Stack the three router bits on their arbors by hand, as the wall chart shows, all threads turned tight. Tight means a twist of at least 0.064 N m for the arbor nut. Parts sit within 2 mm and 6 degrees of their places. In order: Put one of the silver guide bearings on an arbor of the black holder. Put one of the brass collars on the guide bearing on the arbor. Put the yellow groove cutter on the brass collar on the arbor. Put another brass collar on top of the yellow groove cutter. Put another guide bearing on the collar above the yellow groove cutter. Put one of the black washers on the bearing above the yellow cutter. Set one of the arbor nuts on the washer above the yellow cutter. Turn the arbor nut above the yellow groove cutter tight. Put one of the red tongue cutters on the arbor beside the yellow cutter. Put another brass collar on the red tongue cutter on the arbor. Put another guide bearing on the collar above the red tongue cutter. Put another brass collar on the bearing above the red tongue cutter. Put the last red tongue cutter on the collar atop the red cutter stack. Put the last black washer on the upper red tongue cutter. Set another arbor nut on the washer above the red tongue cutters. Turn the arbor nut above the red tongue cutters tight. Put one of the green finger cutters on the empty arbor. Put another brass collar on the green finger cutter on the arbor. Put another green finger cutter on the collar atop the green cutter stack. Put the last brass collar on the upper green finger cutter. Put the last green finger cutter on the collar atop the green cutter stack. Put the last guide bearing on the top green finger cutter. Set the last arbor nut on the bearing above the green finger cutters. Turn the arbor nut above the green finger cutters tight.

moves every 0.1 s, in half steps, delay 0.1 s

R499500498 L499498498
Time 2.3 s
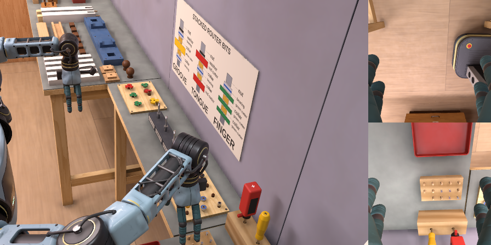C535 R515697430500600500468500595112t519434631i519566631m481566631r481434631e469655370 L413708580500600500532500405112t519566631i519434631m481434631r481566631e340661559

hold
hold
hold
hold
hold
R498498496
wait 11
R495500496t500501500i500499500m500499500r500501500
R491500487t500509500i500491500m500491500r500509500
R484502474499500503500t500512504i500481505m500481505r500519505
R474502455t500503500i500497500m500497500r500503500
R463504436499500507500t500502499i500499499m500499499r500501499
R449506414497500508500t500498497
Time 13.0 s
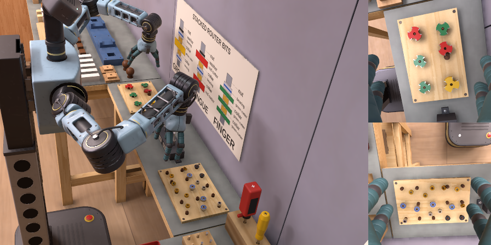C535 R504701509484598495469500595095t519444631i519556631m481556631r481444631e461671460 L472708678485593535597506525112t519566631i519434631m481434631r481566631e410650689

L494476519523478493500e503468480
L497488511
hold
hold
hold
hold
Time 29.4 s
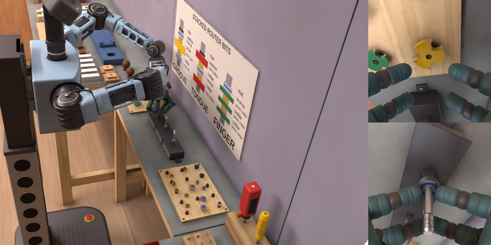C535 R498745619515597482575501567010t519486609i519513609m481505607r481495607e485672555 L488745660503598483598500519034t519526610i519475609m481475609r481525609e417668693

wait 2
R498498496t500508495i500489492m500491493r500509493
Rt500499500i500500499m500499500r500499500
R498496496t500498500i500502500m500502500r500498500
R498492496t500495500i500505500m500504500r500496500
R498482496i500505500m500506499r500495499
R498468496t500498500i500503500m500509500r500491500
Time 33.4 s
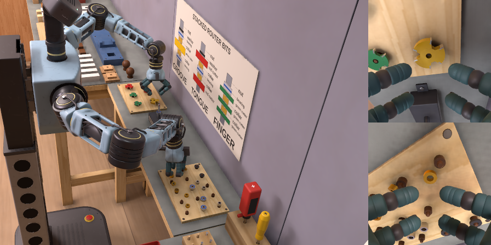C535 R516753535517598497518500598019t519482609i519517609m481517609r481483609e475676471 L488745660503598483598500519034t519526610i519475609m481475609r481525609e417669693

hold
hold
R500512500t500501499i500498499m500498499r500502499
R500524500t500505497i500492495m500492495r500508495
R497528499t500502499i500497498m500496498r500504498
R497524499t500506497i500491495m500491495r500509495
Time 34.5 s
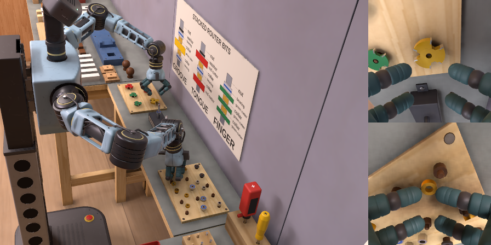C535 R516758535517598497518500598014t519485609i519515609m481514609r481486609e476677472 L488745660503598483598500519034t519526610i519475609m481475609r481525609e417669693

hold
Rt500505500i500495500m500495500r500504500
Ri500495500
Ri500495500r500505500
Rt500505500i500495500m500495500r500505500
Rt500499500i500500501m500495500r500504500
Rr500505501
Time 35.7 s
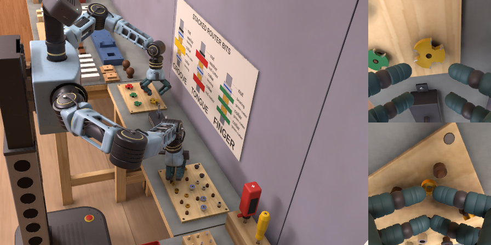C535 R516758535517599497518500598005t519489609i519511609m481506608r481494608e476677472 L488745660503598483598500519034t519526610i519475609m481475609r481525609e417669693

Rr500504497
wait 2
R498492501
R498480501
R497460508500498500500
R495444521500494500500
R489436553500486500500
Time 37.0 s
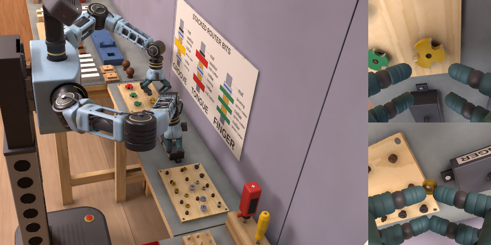C535 R512737560518598500495501600005t519489609i519511609m481506608r481494608e486667486 L488745660503598483598500519034t519526610i519475609m481475609r481525609e417668693

R465452660502454499500e544470628
R463464665502454499500e537480641
R463474668502452499500e526490646
R461480669503452501500e513496648
R463484665503452501500
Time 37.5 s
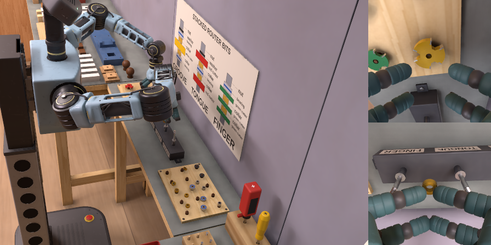C535 R505730595516599505461501592005t519489609i519511609m481506608r481494608e493662516 L488745660503598483598500519034t519526610i519475609m481475609r481525609e417668693

R463488656503456501500
R467492636503460501500
R473496613504466498500
R483506581504476498500
R490516550504484498500
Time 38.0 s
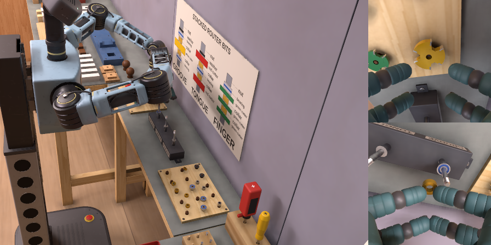C535 R498729624513599510437501577005t519489609i519511609m481506608r481494608e490665541 L488745660503598483598500519034t519526610i519475609m481475609r481525609e417668693

R497516524
hold
hold
R498500496
Re498494501
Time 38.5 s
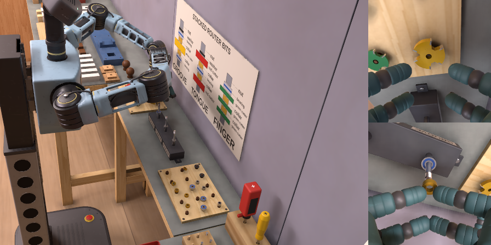C535 R498730627513598511435500576005t519489609i519511609m481506608r481494608e489667544 L488745660503598483598500519034t519526610i519475609m481475609r481525609e417668693

hold
hold
hold
R499502498
R499504498498500501500
hold
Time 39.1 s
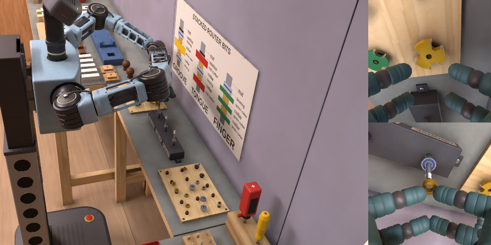C535 R498731627513598511435500576005t519489609i519511609m481506608r481494608e489666544 L488745660503598483598500519034t519526610i519475609m481475609r481525609e417669693

R498502496
hold
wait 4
R500498496
hold
hold
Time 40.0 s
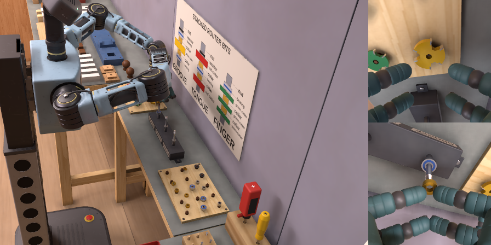C535 R498731626513599510435501576005t519489609i519511609m481506608r481494608e489667544 L488745660503598483598500519034t519526610i519475609m481475609r481525609e417669693

hold
hold
R498502496
R498504496500502500500
R500508496500512500500
R502510495500520500500
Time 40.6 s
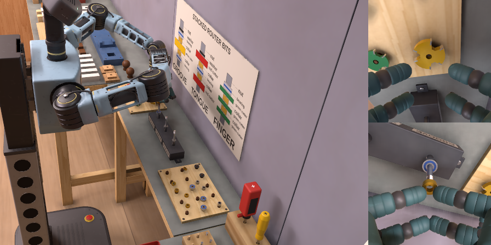C535 R498732626513599510436501577005t519489609i519511609m481506608r481494608e489667544 L488745660503598483598500519034t519526610i519475609m481475609r481525609e417669693

R502512495500526500500
R502510495502526499500
R500506496502518499500
R500502496
hold
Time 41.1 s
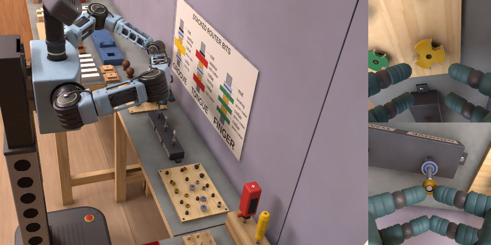C535 R499734626515599509449500586005t519489609i519511609m481506608r481494608e489667545 L488745660503598483598500519034t519526610i519475609m481475609r481525609e417669693

hold
hold
R499504494500516500500
R500508491500534500500
R501512488500554500500
R503512487500568500500e492496515
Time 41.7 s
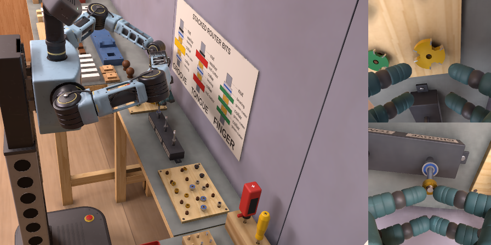C535 R499735625516599507459500591005t519490609i519511609m481506608r481494608e489668546 L488745660503598483598500519034t519526610i519475609m481475609r481525609e417669693

R502512486500570500500
R502510486500564500500
R499508489500542500500
hold
hold
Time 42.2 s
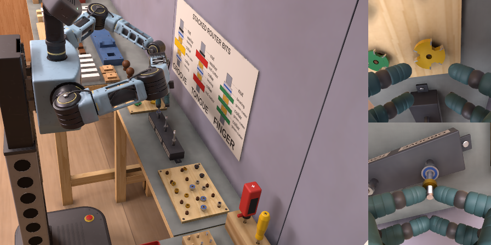C535 R499737623517599499501500600005t519490609i519511609m481506608r481494608e488667548 L488745660503598483598500519034t519526610i519475609m481475609r481525609e417669693

hold
hold
R498514496500506500500
R498528496500512500500
R497534495500516500500
R497530495500516500500
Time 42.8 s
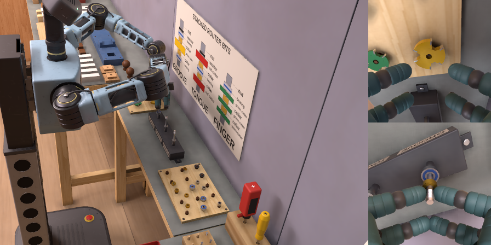C535 R499740622517599498507501600005t519490609i519511609m481506608r481494608e488669549 L488745660503598483598500519034t519526610i519475609m481475609r481525609e417669693

R497518495
hold
hold
hold
Rt500502498i500496498m500498499r500502499 L502506490
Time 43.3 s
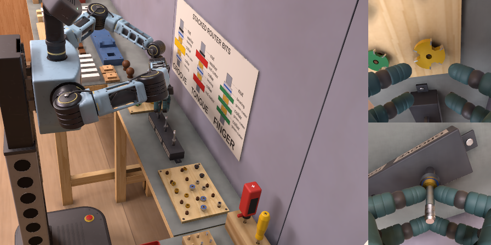C535 R499743622516599497513501599005t519490609i519511609m481506608r481494608e488670549 L488745660503598483598500519034t519526610i519475609m481475609r481525609e417669693

R499498498t500500501i500500501m500499500r500499500 L503512485
Rt500498500i500502500m500502500r500498500 L505522484
R499492498t500495500i500505500m500504500r500496500 L504528487
R498480496t500495500i500505500m500505500r500496500 L502522490
R498466496t500497500i500503500m500506500r500495500 L499512494
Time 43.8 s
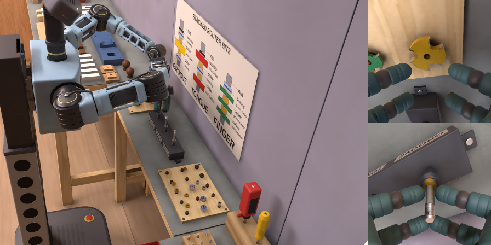C535 R499742622516599497513501599013t519486609i519515610m481509608r481490608e488670549 L489750657503598483598500519034t519526610i519475609m481475609r481525609e419670692

R498446496i500501500m500505501r500495501
R497432495m500504501e495464491
R502434483501492497500
R506448468500480496500
R512470444501464493500m500501500
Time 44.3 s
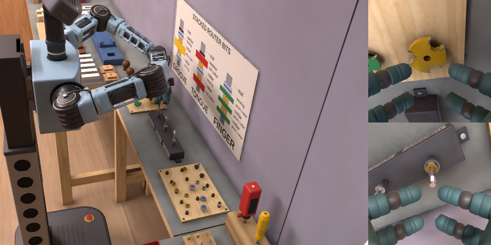C535 R500730620518598498508500600015t519485610i519516610m481514609r481486609e488663545 L489750657503598483598500519034t519526610i519475609m481475609r481525609e419670692

R518488421503450492500 L499498498
R522500394503434489500
R524504375507420487500e520496341
R522506363509412486500e506506319
R521506357510408488500e485518305
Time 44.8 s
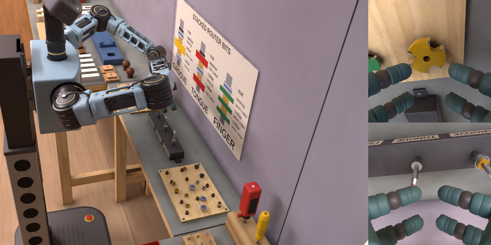C535 R505729596523596515454497589015t519485610i519516610m481515609r481485609e493661517 L489750657503598483598500519034t519526610i519475609m481475609r481525609e419670692

R519510353511406490500e463536301
R518516351512406492500e440550308
R516530352513408495500
R515542355514410497500
R515550355515410499500
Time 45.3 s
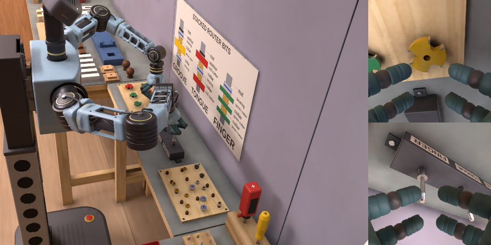C535 R509735565509592537408493539015t519485610i519516610m481515609r481485609e480672476 L489750657503598483598500519034t519526610i519475609m481475609r481525609e419670692

R514552353515412499500
R513550354513414500500
R511548359513416503500
R510544376511426503500
R509538394509436504500
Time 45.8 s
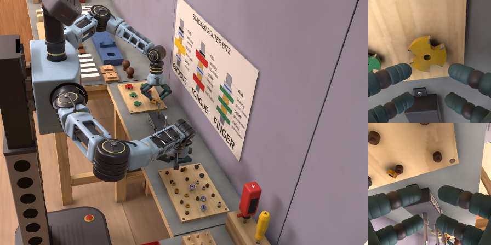C535 R511744538485588545402491484015t519485610i519516610m481515609r481485609e465681462 L489750657503598483598500519034t519526610i519475609m481475609r481525609e419670692

R507536422506454504500
R503532449504468503500
R501524475
hold
hold
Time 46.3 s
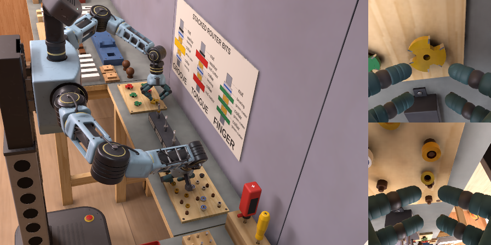C535 R512750527473586544408490462015t519485610i519516610m481515609r481485609e465682462 L489750657503598483598500519034t519526610i519475609m481475609r481525609e419670692

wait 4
R499498503
hold
hold
hold
L497512499
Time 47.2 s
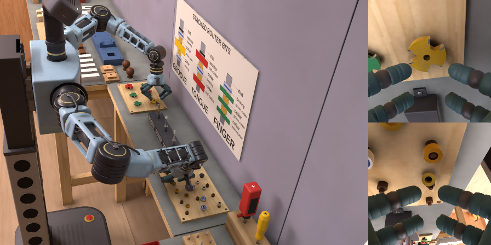C535 R512750528473586543408490462015t519485610i519516610m481515609r481485609e466682462 L489750657503598483598500519034t519526610i519475609m481475609r481525609e419670692

L497524499
L497530499
L498524501
L498514501
hold
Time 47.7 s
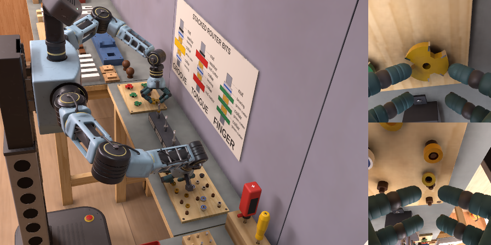C535 R512750528473586543408490462015t519485610i519516610m481515609r481485609e466682462 L489755657503598483598500519034t519526610i519475609m481475609r481525609e421672692

hold
hold
Lt500495499i500505500m500505500r500495500
Lt500490499
Lt500493499i500505500m500505500r500495500
Lt500504500i500501500m500505500r500495500
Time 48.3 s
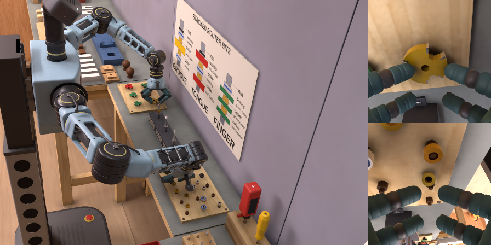C535 R512750528473586543408490462015t519485610i519516610m481515609r481485609e466682462 L489755657503598483598500519025t519519610i519478610m481479609r481521609e421672692

L497502499500502500500i500500499m500505500r500495500
Lt500497499i500503498m500502499r500498499
Lt500492498i500505498m500502498r500498498
Li500505498
hold
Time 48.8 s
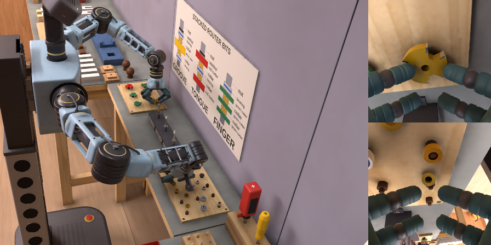C535 R512750528473586543408490462015t519485610i519516610m481515609r481485609e466682462 L489755657503598483598500518025t519519609i519478609m481484608r481516608e421672692

Li500507497m500502499r500498499
Lt500495498m500502499r500498499
Li500508496m500503499r500497499
Lt500494497i500509495m500503498r500497498
Lt500493497i500510495m500503498r500497498
hold
L497498499
L496490497
L497476490500502500500
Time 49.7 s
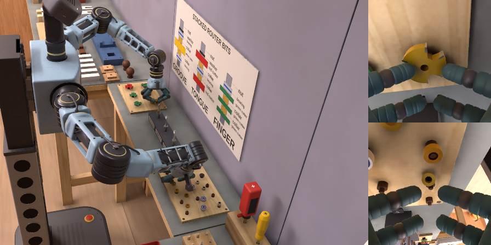C535 R512751528473586543408490462015t519485610i519516610m481515609r481485609e466682462 L489755657503599483598500518025t519519609i519479609m481488605r481512605e421672692

L500460478500508500500
L501446454500514500500e516476487
L504438433500524500500e526470480
L507430413500530500500e540464468
L510420398500538500500
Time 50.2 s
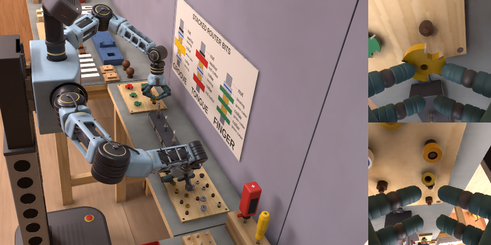C535 R512750528473586543408490462015t519485610i519516610m481515609r481485609e466682462 L490744647501599483600500506024t519519610i519478610m481488605r481512605e424667689

L510418389500540500500
L509420390500540500500
L506434398498536501500
L506456411498532501500
L505480430498526501500
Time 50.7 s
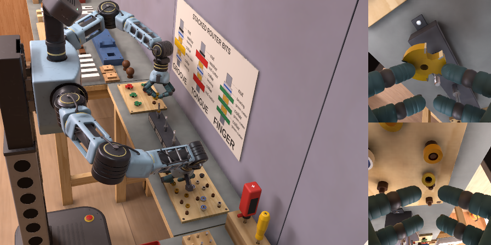C535 R512751527473586543408490462015t519485610i519516610m481515609r481485609e466682462 L492729624496599484598500478024t519519610i519478610m481488605r481512605e434660679

L504502451497518499500
L501512472499512498500
L498510487i500511493
hold
hold
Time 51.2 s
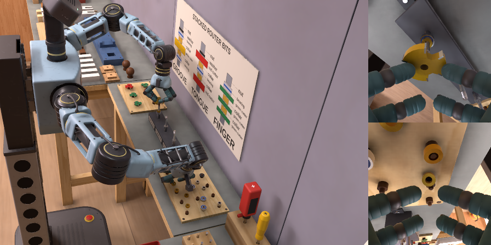C535 R512751528473586543408490462015t519485610i519516610m481515609r481485609e465682462 L493730617495599484595500469024t519519610i519478610m481488605r481512605e438661675

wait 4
L497498504
hold
hold
hold
L501498502489500505500
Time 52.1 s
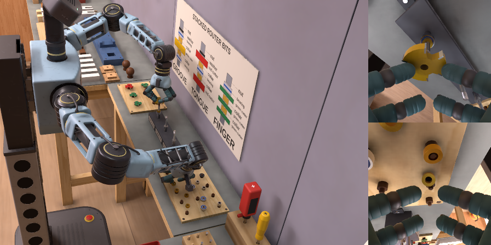C535 R512751528473586543408490462015t519485610i519516610m481515609r481485609e465682462 L493730618495599484595500470024t519519610i519478610m481488605r481512605e438661675

L502496504481500507500
L502500504481500507500
L499502503
L496508502496510502500
L494510501500520500500
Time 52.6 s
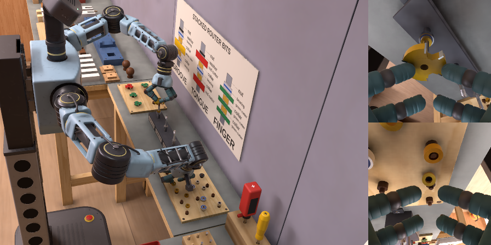C535 R512750528473586543408490462015t519485610i519516610m481515609r481485609e465682462 L494730618491596475595501468024t519519610i519478610m481488605r481512605e438664677

L494512501500528500500
L492510502500526500500
L495506503500518500500
hold
hold
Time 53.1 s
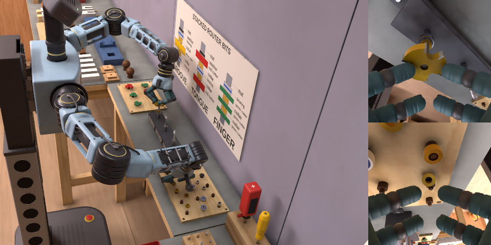C535 R512751527473586543408490462015t519485610i519516610m481515609r481485609e465682462 L493732618487596476589501454024t519519610i519478610m481488605r481512605e439666676

hold
L495504503500516500500
L492508502500532500500
L488512504500554500500e515508486
L488512506500568500500e518508482
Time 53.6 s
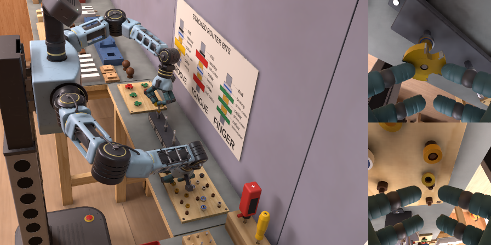C535 R512750528473586543408490462015t519485610i519516610m481515609r481485609e466682462 L492734618482596480577501436024t519519610i519478610m481488605r481512605e441667675

L488512506499570498500e518508482
L488510506500562500500
L492510506500542500500
hold
hold
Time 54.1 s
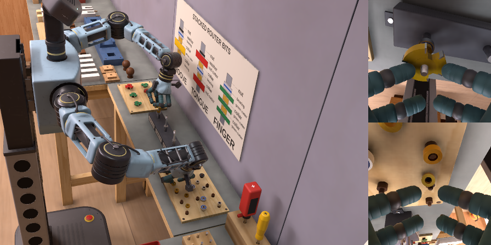C535 R512751527473586543408490462015t519485610i519516610m481515609r481485609e466682462 L490736619476596487551501414024t519519610i519479609m481488605r481512605e443668672

hold
hold
R496510505 L496510502500506500500
R495520507499498498500 L496520502500512500500
R493524508 L495526503500516500500
R493520508 L497522504499516498500
